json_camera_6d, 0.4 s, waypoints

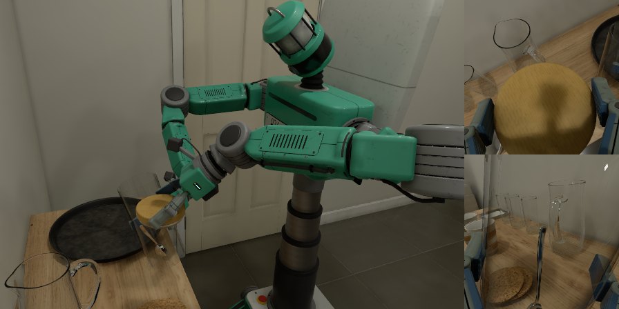R -209 181 894, -38 42 -83, -89 9 45, 103. L -154 110 721, -78 59 19, -7 -40 92, 97. Camera 701, 4 -92 -39
{"right": {"position": [-0.209, 0.181, 0.894], "rotation": [-0.260, -0.903, -0.342, -0.889, 0.086, 0.450], "gripper": 0.103}, "left": {"position": [-0.154, 0.110, 0.721], "rotation": [-0.618, -0.703, -0.353, -0.072, -0.396, 0.915], "gripper": 0.097}}

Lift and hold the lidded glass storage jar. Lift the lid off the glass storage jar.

{"right": {"position": [-0.223, 0.165, 0.934], "rotation": [-0.520, -0.815, -0.257, -0.737, 0.276, 0.617], "gripper": 0.093}, "left": {"position": [-0.154, 0.110, 0.721], "rotation": [-0.618, -0.703, -0.353, -0.072, -0.396, 0.915], "gripper": 0.087}}
